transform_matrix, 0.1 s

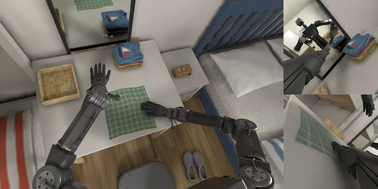R 495 -102 760, 24 29 -93, 59 71 38, 25, tips 47 87 63, 22 121 81, 4 128 86, -14 122 82, -34 103 72. L 658 139 1002, 25 -7 -97, -93 24 -26, 25, tips 47 -87 62, 23 -120 82, 4 -129 85, -15 -122 82, -34 -103 71. Base. Camera 284 198 1748, 32 -27 -91, -35 -93 15
right matrix: -0.770 0.590 0.243 0.495 0.638 0.713 0.290 -0.102 -0.003 0.378 -0.926 0.760; gripper: 0.025; thumb: 0.047 0.087 0.063; index: 0.022 0.121 0.081; middle: 0.004 0.128 0.086; ring: -0.014 0.122 0.082; little: -0.034 0.103 0.072
left matrix: -0.251 -0.935 0.251 0.658 -0.968 0.242 -0.066 0.139 0.001 -0.260 -0.966 1.002; gripper: 0.025; thumb: 0.047 -0.087 0.062; index: 0.023 -0.120 0.082; middle: 0.004 -0.129 0.085; ring: -0.015 -0.122 0.082; little: -0.034 -0.103 0.071
base: 0.000 0.000 0.000

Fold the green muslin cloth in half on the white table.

right matrix: -0.770 0.592 0.239 0.493 0.638 0.714 0.288 -0.126 0.000 0.374 -0.927 0.759; gripper: 0.024; thumb: 0.047 0.088 0.063; middle: 0.003 0.128 0.086; little: -0.033 0.104 0.071
left matrix: -0.251 -0.935 0.251 0.658 -0.968 0.242 -0.067 0.139 0.002 -0.260 -0.966 1.002; index: 0.022 -0.120 0.082; middle: 0.004 -0.129 0.086; ring: -0.014 -0.121 0.083; little: -0.034 -0.102 0.072
